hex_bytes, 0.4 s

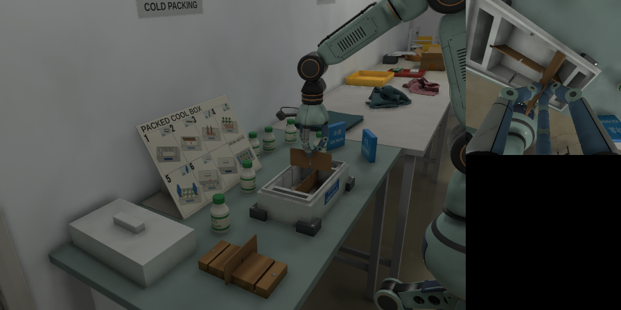R 211 414 1010, 0 100 0, 55 0 83, 1, tips 0 -10 146, 7 3 146, -6 4 146. Base. Camera 566, -2 38 93, 100 6 0

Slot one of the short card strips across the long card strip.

8078168698147F9830FFF800800800800800800800800800800800800
